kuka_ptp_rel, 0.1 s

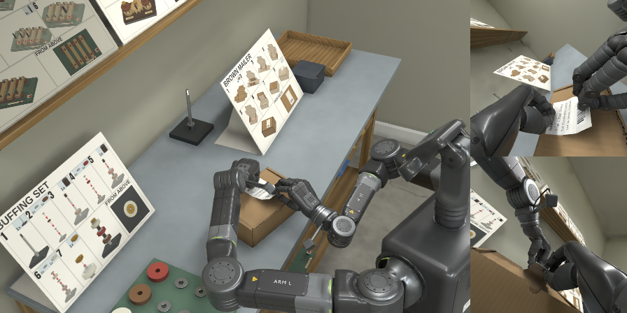R joints 79 13 -103 115 -33 -104 95, 509 42 104, 91 4 -42, 42 2 91, 0, tips 15 43 123, 21 52 124, 4 53 123, -12 47 120, -27 53 110. L joints 89 38 -79 87 99 -40 -19, 598 51 90, 18 -30 -94, -47 81 -35, 0, tips 14 -44 122, 21 -53 126, 4 -51 125, -12 -51 122, -27 -53 109. Torso joints 225. Base. Camera -269 856 1177, 59 -50 -64, -67 -74 -4

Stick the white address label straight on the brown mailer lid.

R: PTP_REL {A1 0.00, A2 0.02, A3 0.02, A4 -0.05, A5 0.03, A6 0.07, A7 0.03}
L: PTP_REL {A1 -0.40, A2 -0.02, A3 -0.05, A4 0.01, A5 -0.19, A6 0.29, A7 -0.11}
L: SET_thumb({thumb_x 1.3, thumb_y -12.9, thumb_z -4.7})
L: SET_index({index_x -1.0, index_y 7.1, index_z -2.3})
L: SET_middle({middle_x -0.1, middle_y 3.2, middle_z -1.6})
